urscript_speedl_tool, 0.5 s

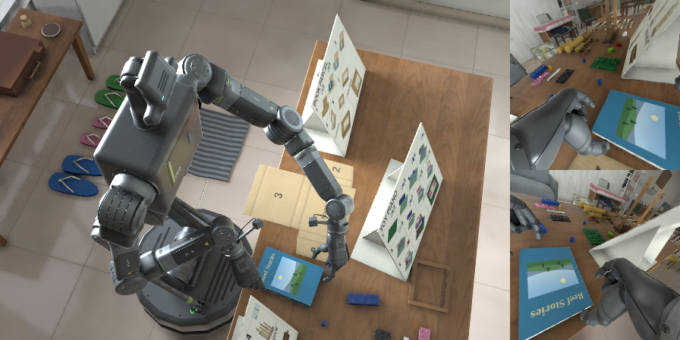R 11 1686 541, 26 97 3, 38 -8 -92, 47, tips 15 4 123, 15 89 124, 6 44 74, -10 40 66, -22 39 60. L 210 1698 579, -39 90 -16, -39 0 92, 47, tips 15 -4 123, 15 -89 124, 6 -44 74, -10 -40 66, -22 -39 60. Base. Camera 1754, 0 88 48, 100 0 0

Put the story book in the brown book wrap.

speedl(in_tool([-0.005, -0.015, 0.023, 0.09, -0.09, 0.02]), a=5) # right
rq_move(129) # right
set_thumb([0.000, 0.000, 0.000]) # right
set_index([0.000, 0.000, 0.000]) # right
set_middle([0.000, 0.000, 0.000]) # right
set_ring([0.000, 0.000, 0.000]) # right
set_little([0.000, 0.000, 0.000]) # right
speedl(in_tool([-0.003, 0.001, 0.006, 0.00, 0.00, 0.00]), a=5) # left
rq_move(130) # left
set_thumb([0.000, 0.000, 0.000]) # left
set_index([0.000, 0.000, 0.000]) # left
set_middle([0.000, 0.000, 0.000]) # left
set_ring([0.000, 0.000, 0.000]) # left
set_little([0.000, 0.000, 0.000]) # left
set_base([0.000, 0.000, 0.000])
